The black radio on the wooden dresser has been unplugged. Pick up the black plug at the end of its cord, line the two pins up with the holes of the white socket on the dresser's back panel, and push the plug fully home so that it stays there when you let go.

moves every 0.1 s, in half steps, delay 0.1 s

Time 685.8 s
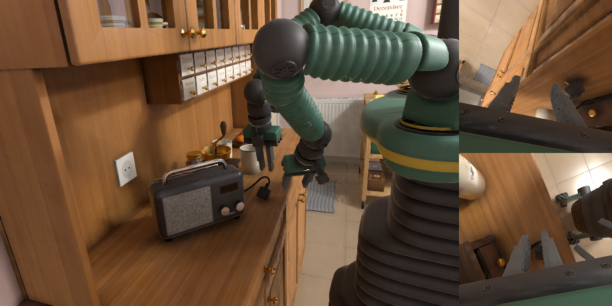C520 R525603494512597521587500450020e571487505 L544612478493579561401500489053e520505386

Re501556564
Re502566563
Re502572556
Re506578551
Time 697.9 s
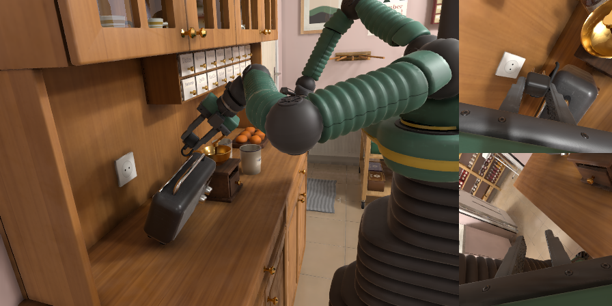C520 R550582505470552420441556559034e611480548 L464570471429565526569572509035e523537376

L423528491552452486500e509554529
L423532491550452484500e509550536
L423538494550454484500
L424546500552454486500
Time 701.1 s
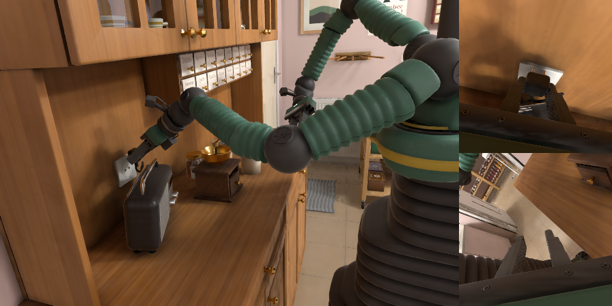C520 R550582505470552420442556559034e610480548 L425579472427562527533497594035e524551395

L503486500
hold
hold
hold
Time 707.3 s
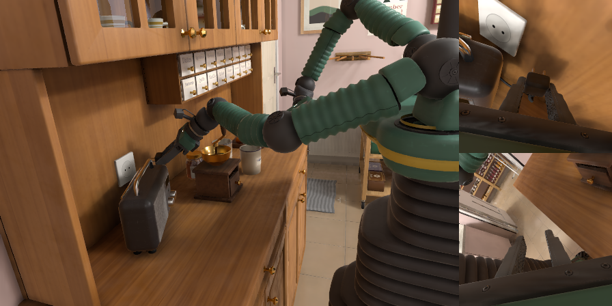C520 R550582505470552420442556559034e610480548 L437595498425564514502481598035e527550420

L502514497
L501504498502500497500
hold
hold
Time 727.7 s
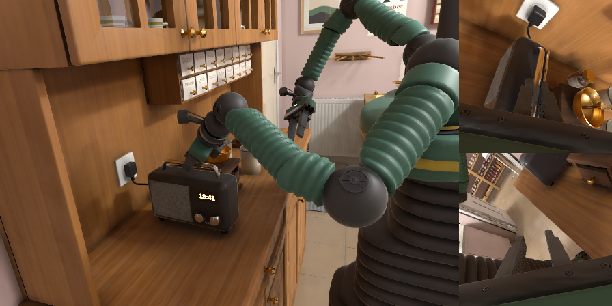C520 R550582505470552420442556559034e610480548 L465581458453566558543459581012e543559358

L510500500
L510498500
L510498500
hold
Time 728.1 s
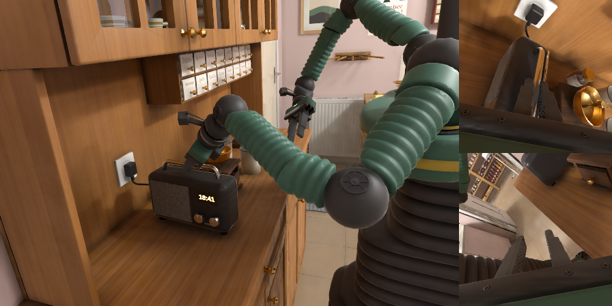C520 R550582505470552420442556559034e610480548 L465582458453566559543459580012e543560358

hold
L507498500500500497500
L506498499500498497500
L503500500498496499500
L500500500498494499500
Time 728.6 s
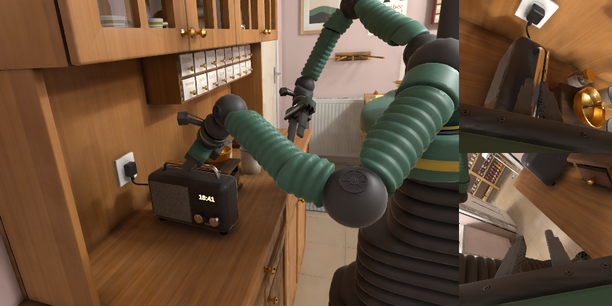C520 R550582505470552420442556559034e610480548 L465582458453566558542459581012e543560358

L497500500
L497500500500496497500
hold
hold
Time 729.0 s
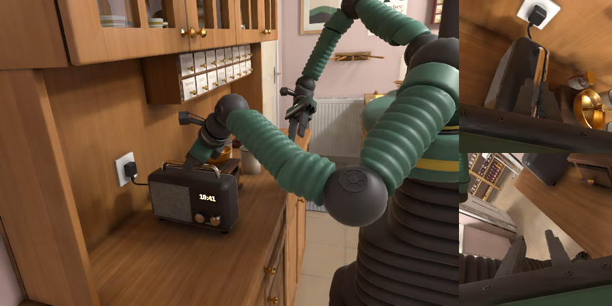C520 R550582505470552420441556559034e610480548 L465582458451566557540459582012e542560359

L497502498
hold
hold
L500500500
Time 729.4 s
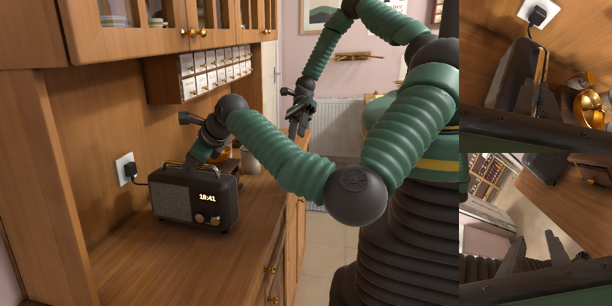C520 R550582505470552420441556559034e610480548 L465582458452566557540458582012e542560359

L503496500
L505492496
L507494497500500500516
hold
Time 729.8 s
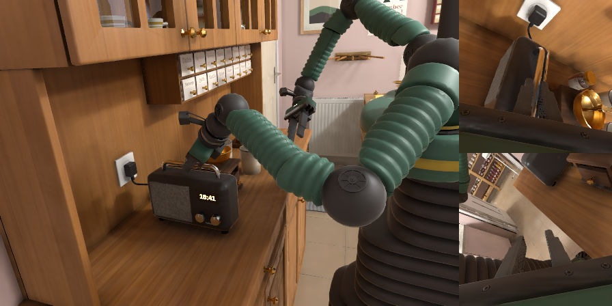C520 R550582505470552420442556559034e610480548 L465582458451566557540459582012e542560359

hold
hold
L503498500
L506492495e500500500
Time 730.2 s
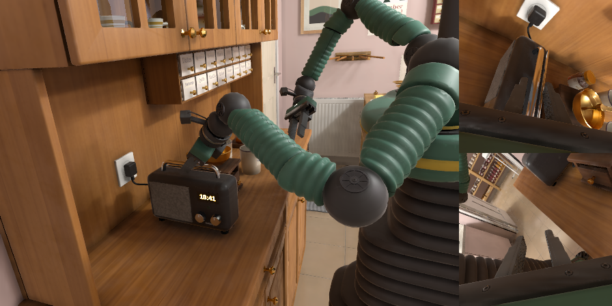C520 R550582505470552420442556559034e610480548 L466582458451566557540459582028e542560359

L513482489e503500495
L527466483e506494487
L540452479500500500514e508488479
L554444479491494506500e502480480
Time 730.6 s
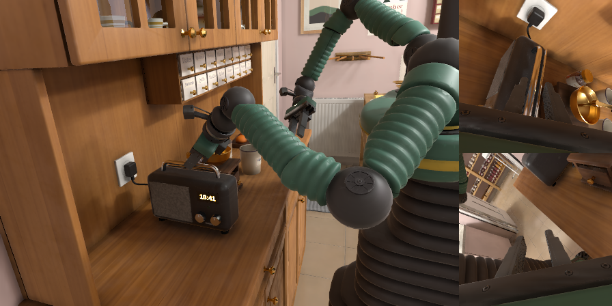C520 R550582505470552420442556559034e610480548 L469577455451566557540459582028e544560357

L567444489482490512530e489474492
L573452505473484517500
L575462522468480521524
L574472538469480522500
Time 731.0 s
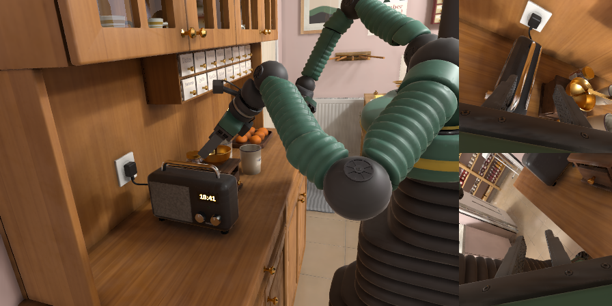C520 R550582505470552420442556559034e610480548 L482567454440568543535475590070e541554355

L570478547472482519508
L562486551477486515500e423436612
L551490549483490510500e438428601
L536494536490494507500e461440573
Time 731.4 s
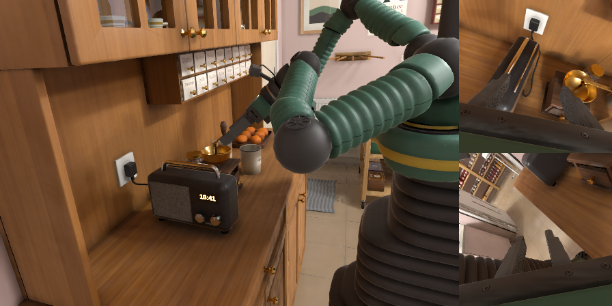C520 R550582505470552420442556559034e610480548 L496564463428565523527496596086e526543373

L524496522495496504500e479464547
L511498508e493484524
L504498501
hold
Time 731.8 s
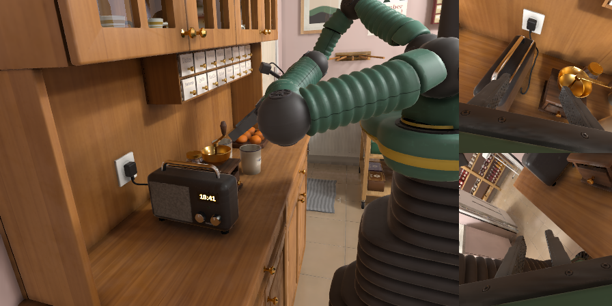C520 R550582505470552420441556559034e610480548 L500564468426564518524500597086e520534384

hold
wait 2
L500500497
L497500498
hold
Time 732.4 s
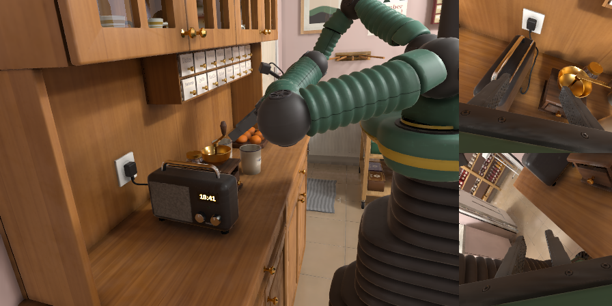C520 R550582505470552420442556559034e610480548 L499564467426564519524500597086e520534384

hold
hold
hold
hold
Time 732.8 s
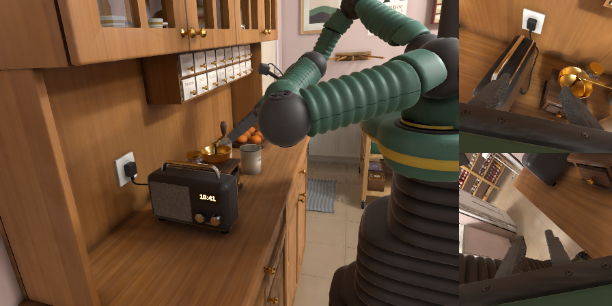C520 R550582505470552420442556559034e610480548 L499564467426564519524500597086e520534384

hold
hold
hold
hold
